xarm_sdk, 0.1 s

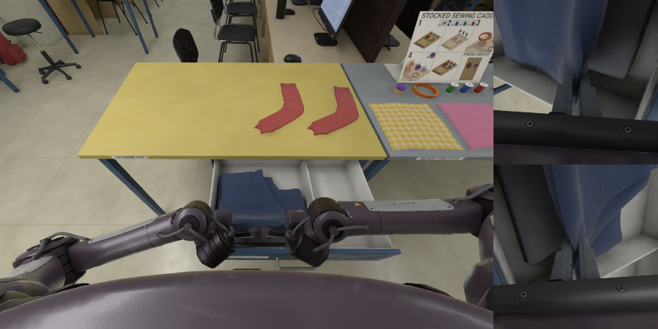R 329 -134 117, 52 0 -85, 85 0 52, 7. L 328 65 117, 52 -1 -85, -85 0 -52, 7. Base. Head 0 55. Camera 126 0 739, 57 0 -82, 0 -100 0
right.set_servo_cartesian([328.9, -134.5, 117.3, 148.4, 0.2, 89.8])
right.set_gripper_position(54)
left.set_servo_cartesian([328.2, 64.5, 117.1, -148.4, -0.4, -90.4])
left.set_gripper_position(55)
base.move(0.0, 0.0, 0.0)
head.move(0.0, 55.1)

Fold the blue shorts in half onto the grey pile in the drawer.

right.set_servo_cartesian([326.1, -136.3, 111.5, 151.4, 0.2, 89.5])
right.set_gripper_position(40)
left.set_servo_cartesian([324.8, 63.6, 110.9, -151.1, 0.1, -90.3])
left.set_gripper_position(3)
base.move(0.0, 0.1, 0.0)
